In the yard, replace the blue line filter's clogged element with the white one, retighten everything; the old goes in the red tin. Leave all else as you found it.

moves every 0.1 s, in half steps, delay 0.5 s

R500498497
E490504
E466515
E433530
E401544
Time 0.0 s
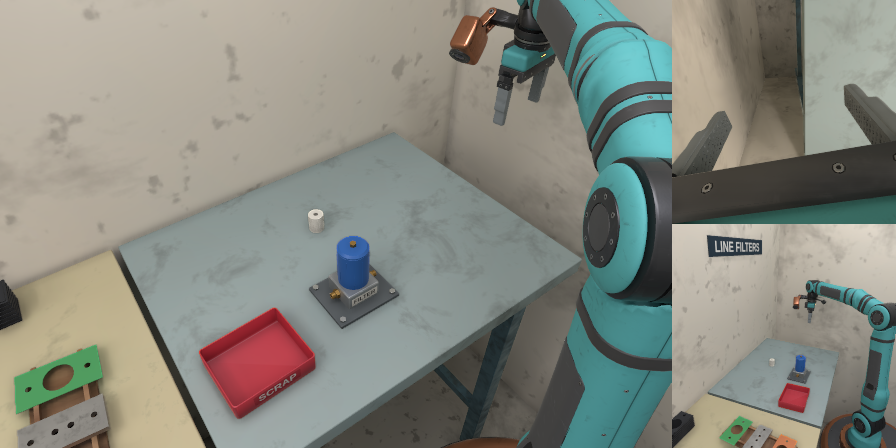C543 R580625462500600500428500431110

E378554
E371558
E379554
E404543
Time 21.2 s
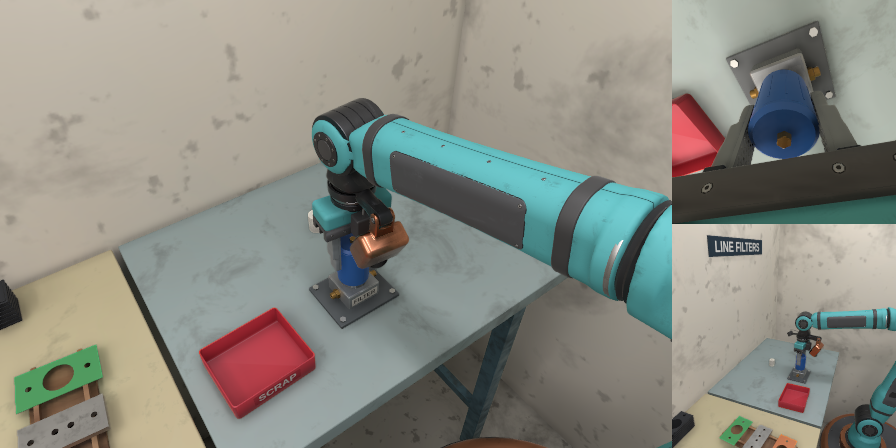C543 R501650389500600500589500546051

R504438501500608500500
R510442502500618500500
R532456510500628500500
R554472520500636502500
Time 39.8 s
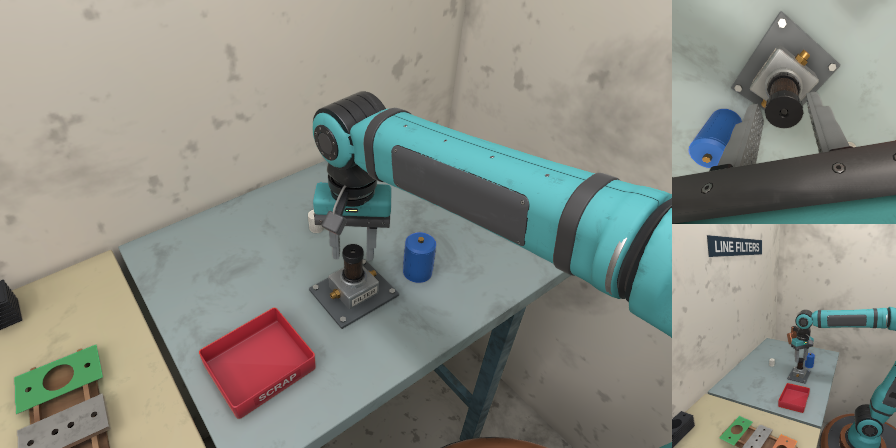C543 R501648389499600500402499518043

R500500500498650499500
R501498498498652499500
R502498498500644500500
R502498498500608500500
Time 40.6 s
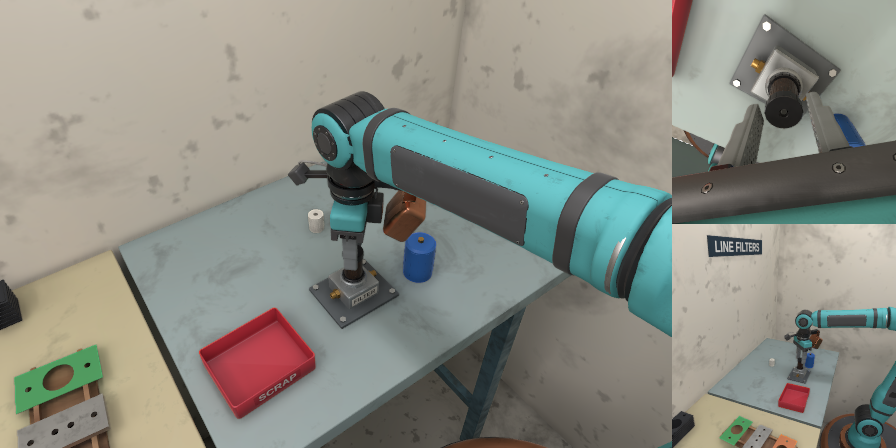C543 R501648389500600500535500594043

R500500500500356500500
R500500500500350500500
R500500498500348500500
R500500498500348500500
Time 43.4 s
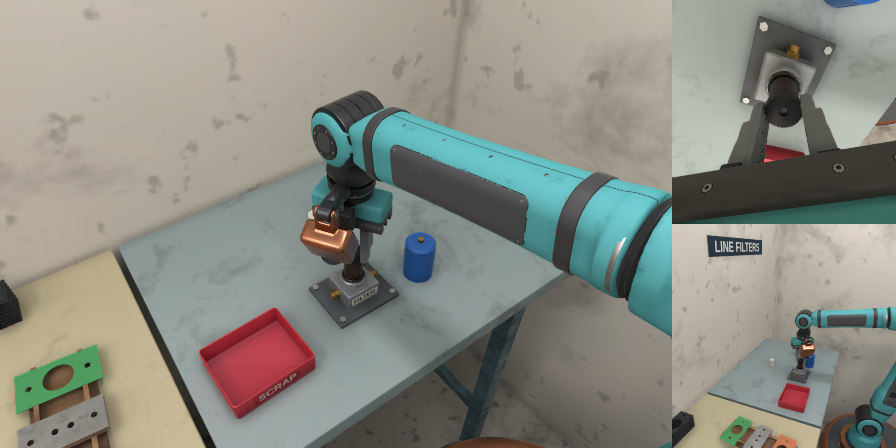C543 R501647389500600500595500470031

hold
hold
hold
R500500500500504500512
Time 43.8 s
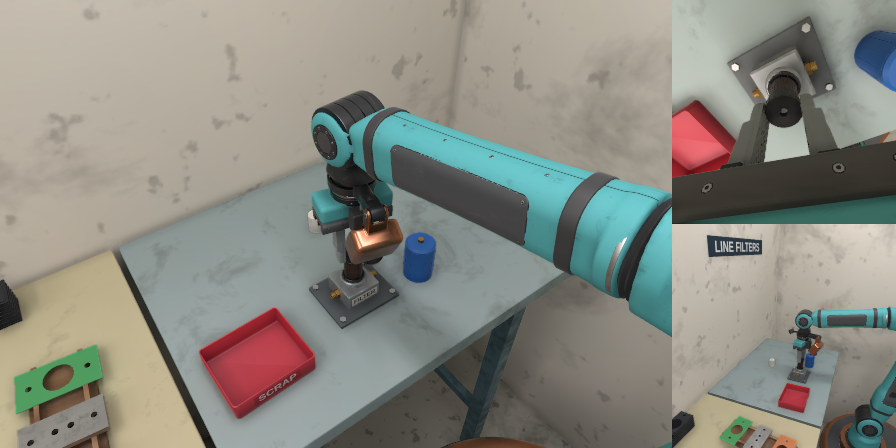C543 R501647389500600500591500542031

R500500500500516500500
R500500500500554500500
R500500500500596500500
R500500500500628500500
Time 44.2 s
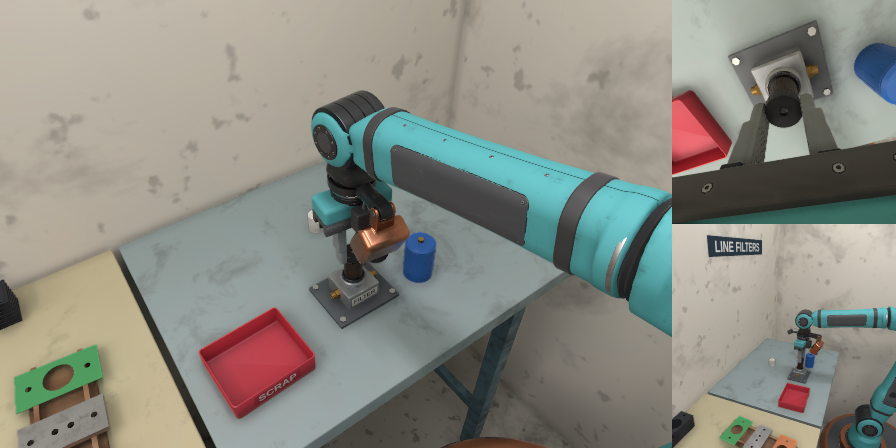C543 R501647389500600500589500546031

R502500501500644500500
R502498498500648502500
R502498500500650502500
R501498497501650502500
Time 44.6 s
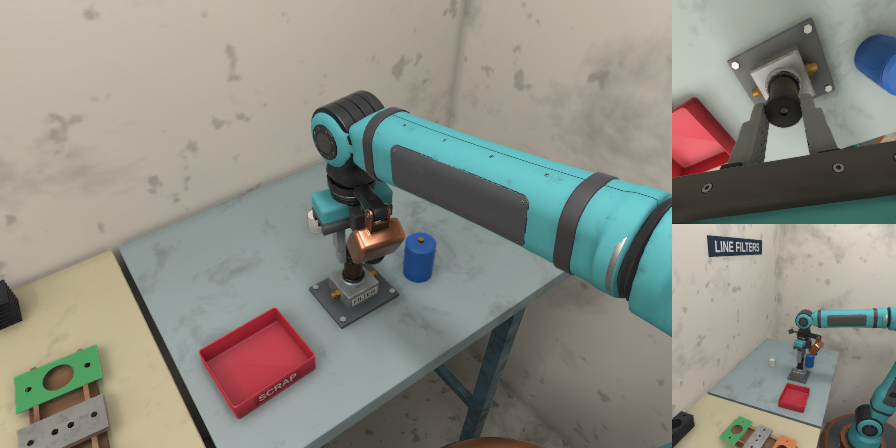C543 R501647389500600500594500533031

R502498499500652500500
R501498499500652500500
R500500500500652500500
R500500500500650500500
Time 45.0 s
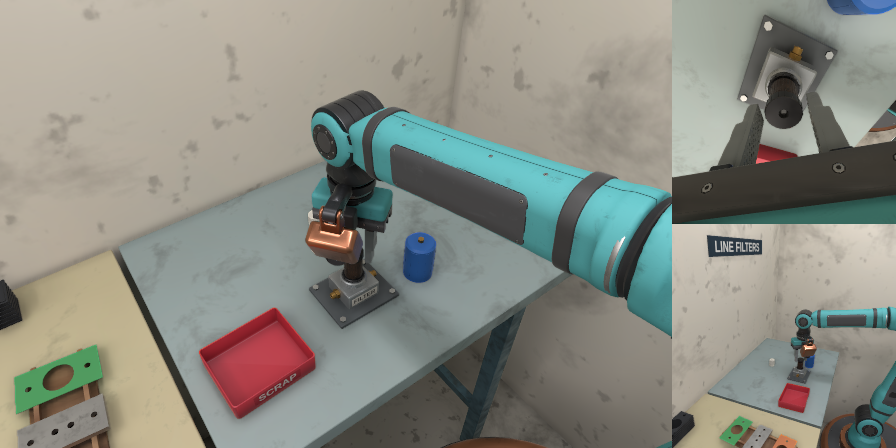C543 R501647389500600500591500458043

R500500498500650500500
R500498498500650500500
R502498498500652500500
R502498499500652500500
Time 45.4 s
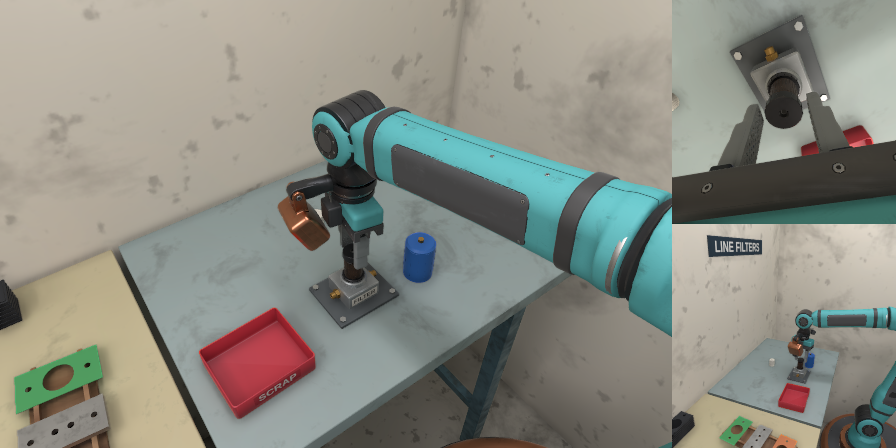C543 R501647389500600500531500405043

R502500499500652500500
R501500499500650500500
R501500498501650498500
R501498498501650498500
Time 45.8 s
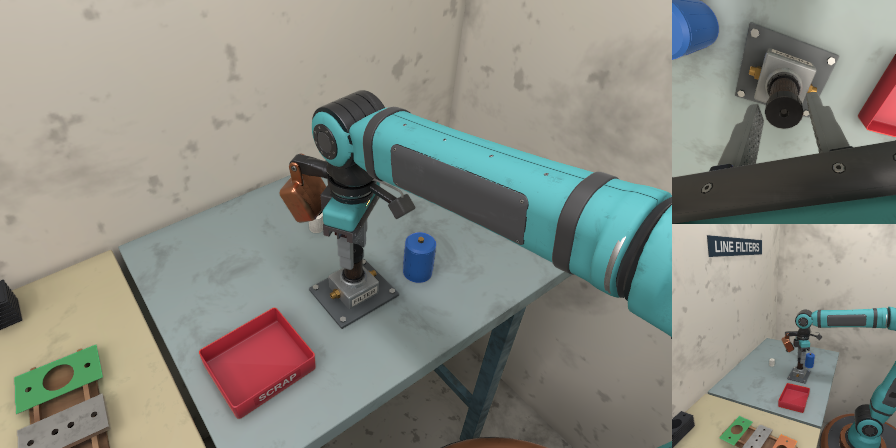C543 R501647389500600500451500413043

R500498500500652500500
R500498500500652500500
R500500500500652500500
R502500499500650500500
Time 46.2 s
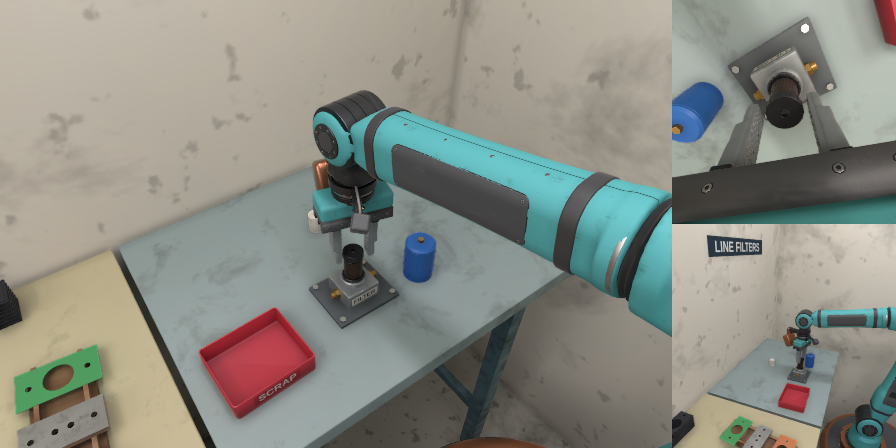C543 R501647389500600500403499477043

R502500499500650500500
R501498498500650500500
R501498498500652500500
R501498498500652500500
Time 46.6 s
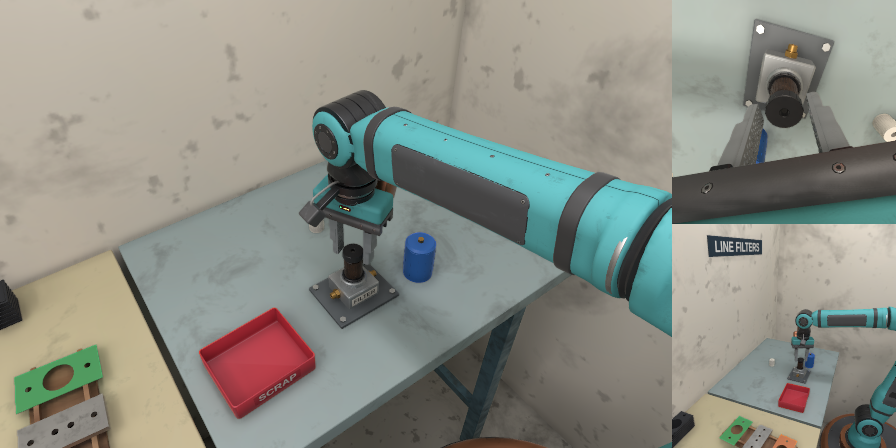C543 R501647389500600500417500556043

R500500498500644500500
R500500500500608500500
R500500500498560501460
R500498500500486500460
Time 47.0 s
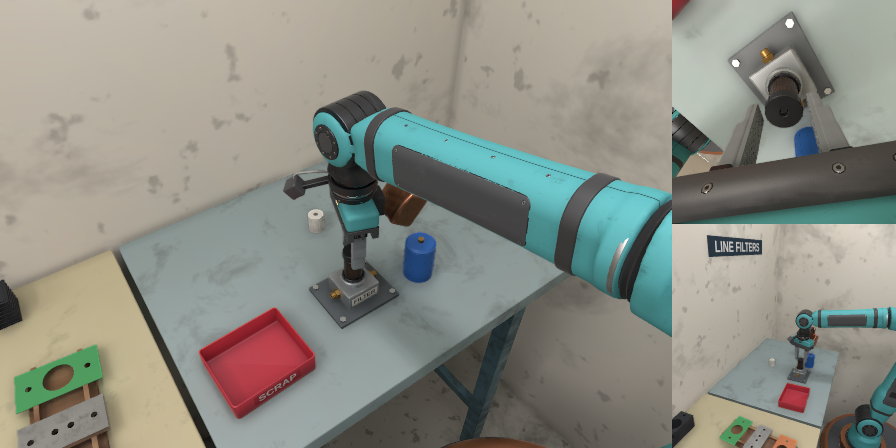C543 R501647389500600500495500600043

R502498499500422500460
R502498499500376500490
R502498499500356500490
R502498499500350500490
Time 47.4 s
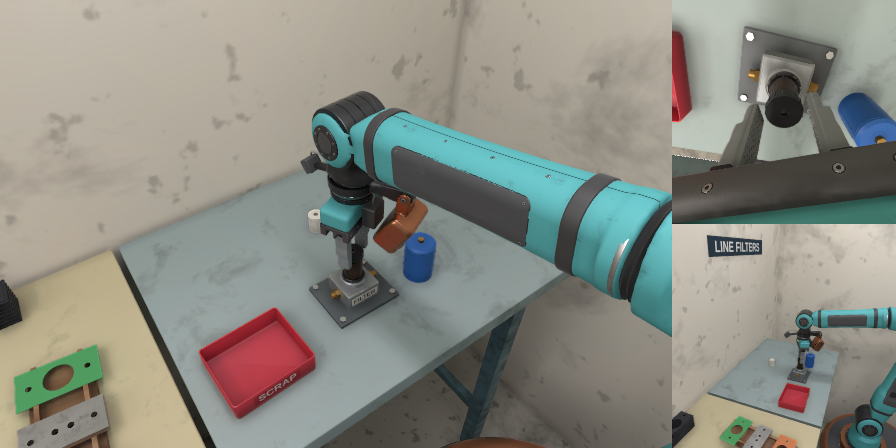C543 R501647389500600501556500583042

R502498498500348500500
R502498498500348500500
R501498498500348500500
R501498498500348500500
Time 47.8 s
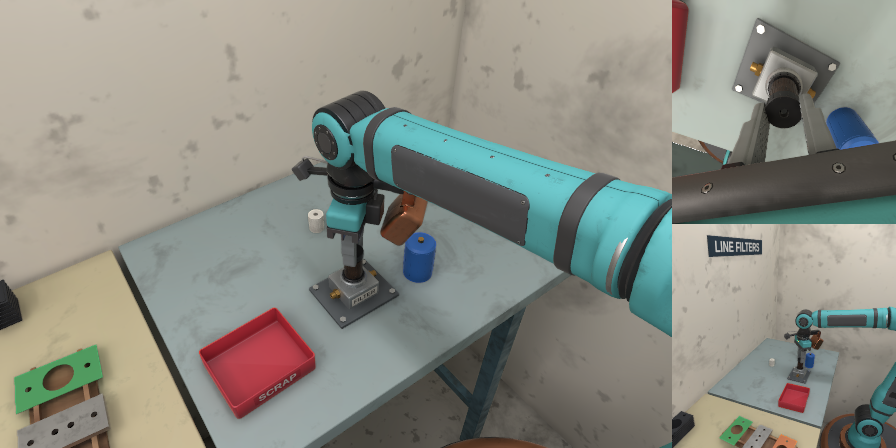C543 R501647389500600500508500600030

R501498499501348499500
R502498499502346499500
R502498499500346500500
R502498498500348500500
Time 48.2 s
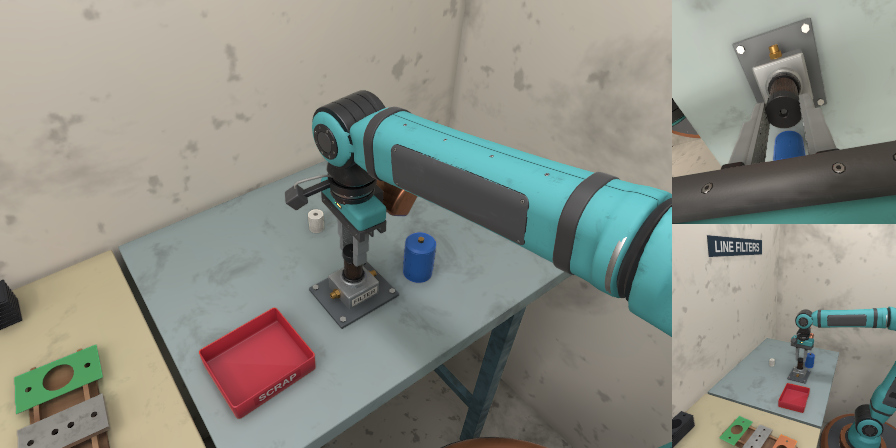C543 R501647389500600500440500580030

R502498498502348500500
R502498498502348500500
R501498498502346501500
R501498498502346501500
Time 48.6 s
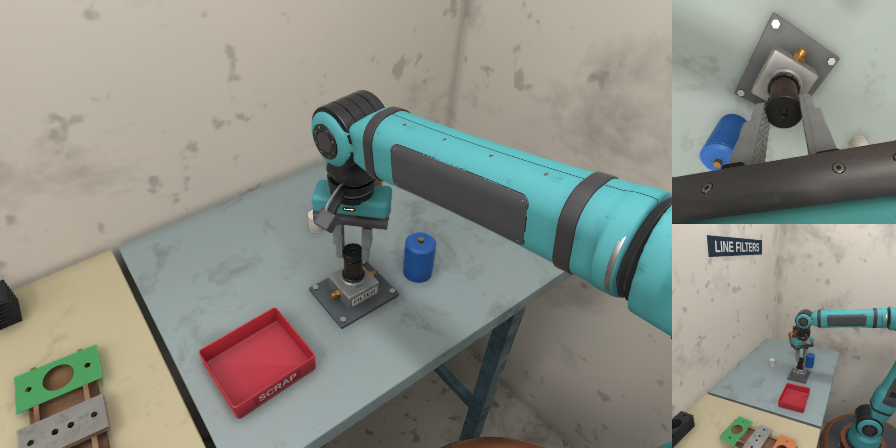C543 R501647389500600500400500509030

R501498499500348500500
R502498499500348500500
R502498499502348499500
R502498498502346500500
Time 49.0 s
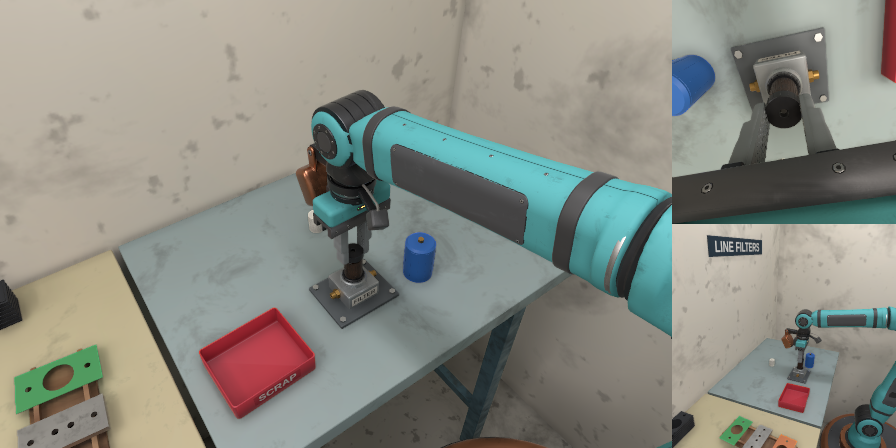C543 R501647389500600500426500432030

R502498498502346500500
R503498499500348500500
R501498498500348500500
R501496499500348500500
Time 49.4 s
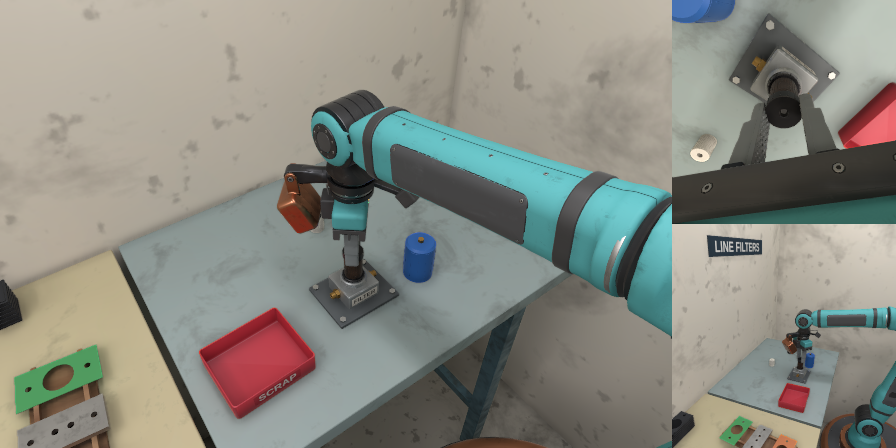C543 R501647389500600500501500400030

R502494499500346500500
R502492499500346500500
R502490500500354500500
R502490498500394500500
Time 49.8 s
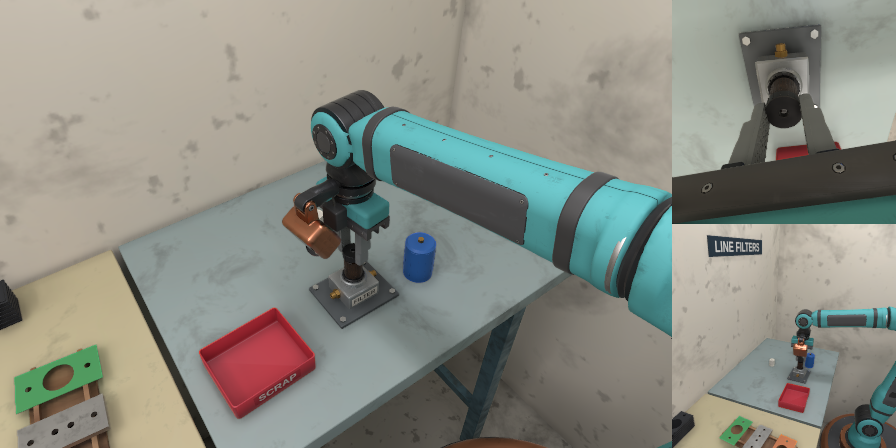C543 R501647389500600500581500442030

hold
R501490498500474500500
hold
hold
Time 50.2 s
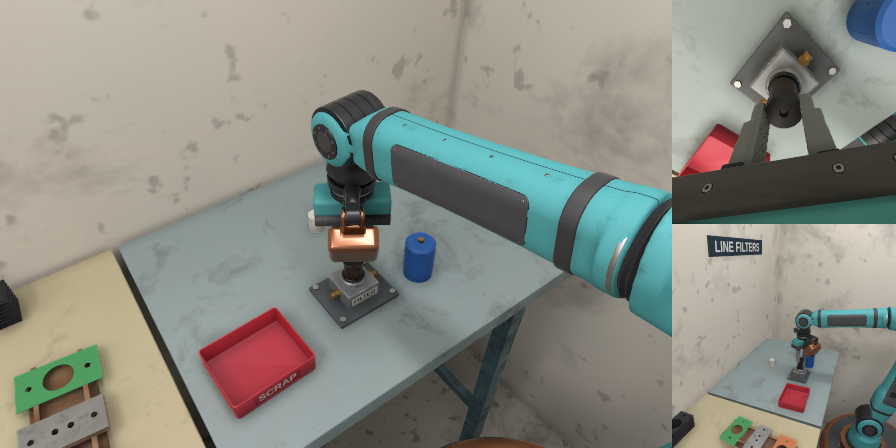C543 R501647389500600500599500511030

hold
R501494498
R501498498500500500513
R501498498500504500500
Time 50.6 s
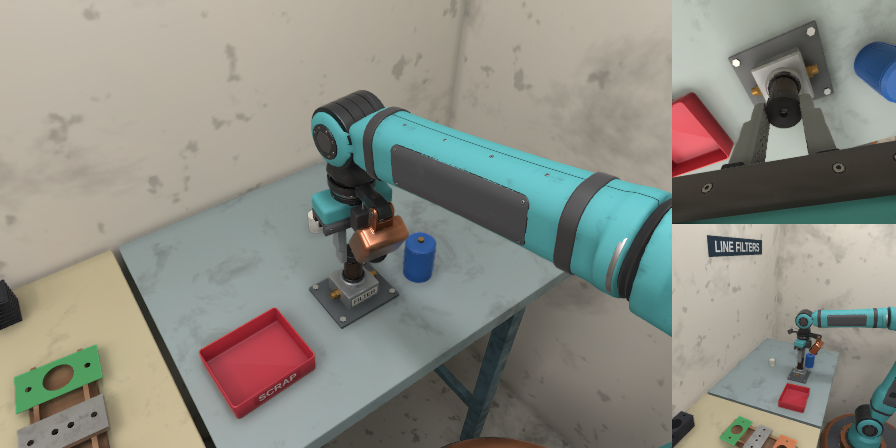C543 R501647389500600500589500545030

R501498498500514500500
R503500499500552500500
R502502501500594500500
R502500501499626502500
R500500500499642502500
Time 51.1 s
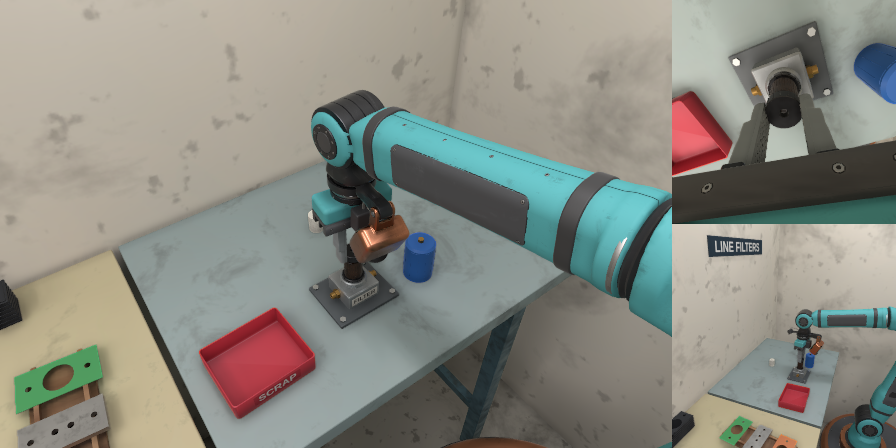C543 R501647389500600500589500546032

R500500498500648502500
R502500498500650500500
R501500497500652500500
R502498499500652500500
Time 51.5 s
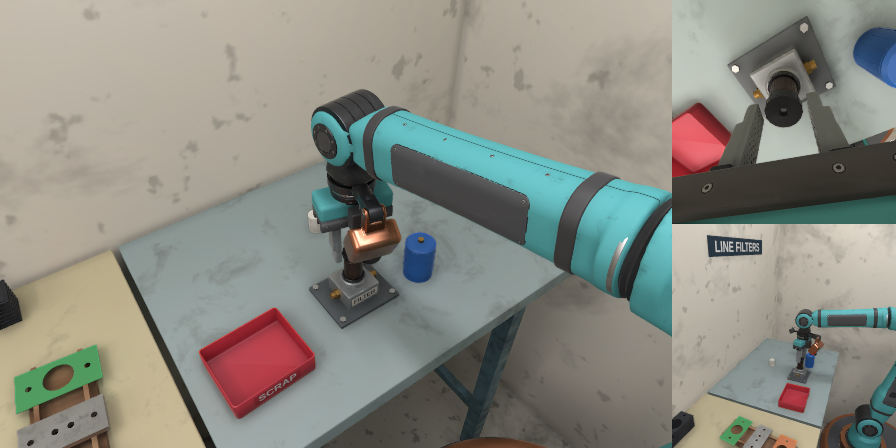C543 R501647389500600500597500525043

R501498499500652500500
R501498498500650500500
R501500498500650500500
R500500500500650500500
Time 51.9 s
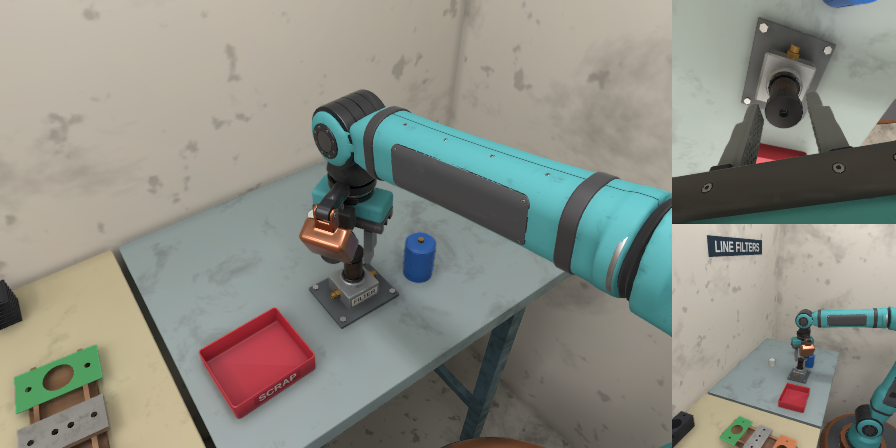C543 R501647389500600500586500449043

R500500500502652500500
R500498500502652502500
R501498497501652502500
R502498499501650502500
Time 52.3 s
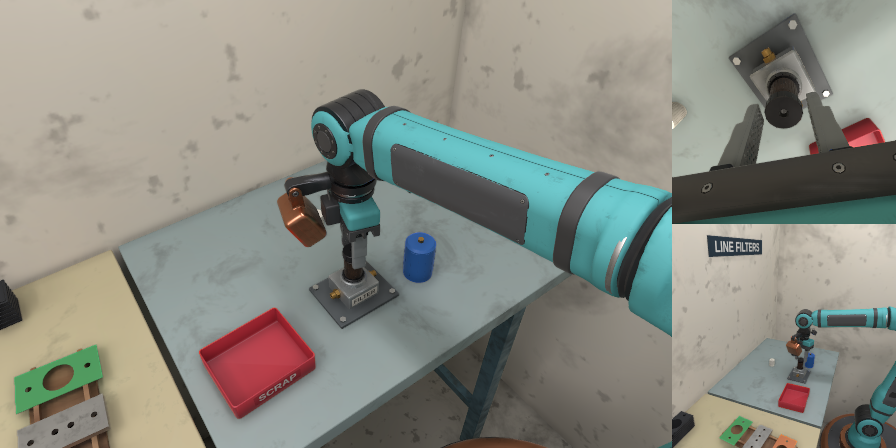C543 R501647389500600500520500402043

R501500499500650500500
R501500498500650500500
R501500498500652500500
R500498498500652500500
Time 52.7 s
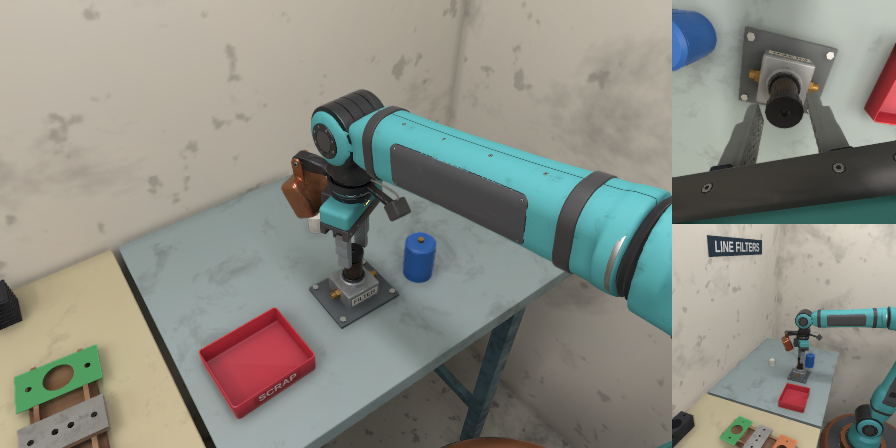C543 R501647389500600500442500419043

R500498500500652500500
R500498500500650500500
R502500499500650500500
R502500499500650500500
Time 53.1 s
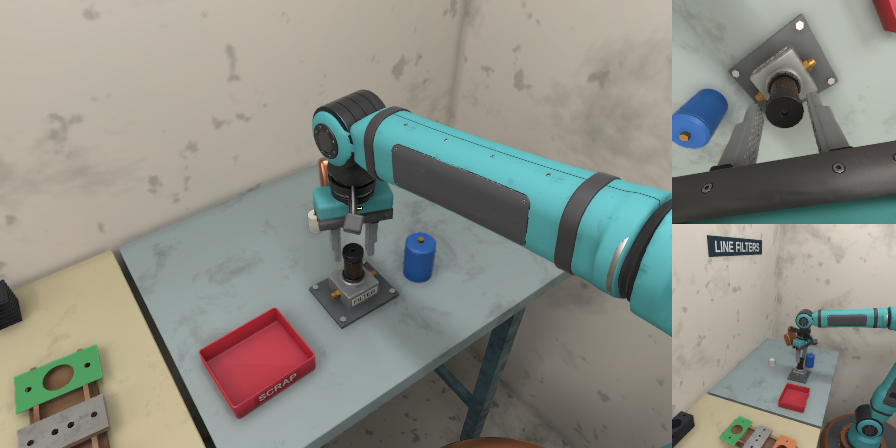C543 R501647389500600500401500487043

R501500498500652500500
R500498500500644500500
R500498500500608500500
R500498500500560500460
